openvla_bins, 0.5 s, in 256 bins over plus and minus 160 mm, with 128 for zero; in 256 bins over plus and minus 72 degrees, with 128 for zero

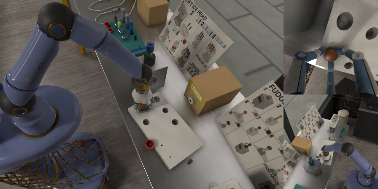R 1 56 917, -1 53 85, 40 78 -49, 37, tips 0 -27 146, 23 13 147, -22 13 147. Camera 847, 1 -54 -84

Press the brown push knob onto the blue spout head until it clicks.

129 116 109 128 127 126 34 128 136 125 119 124 123 136 123 123
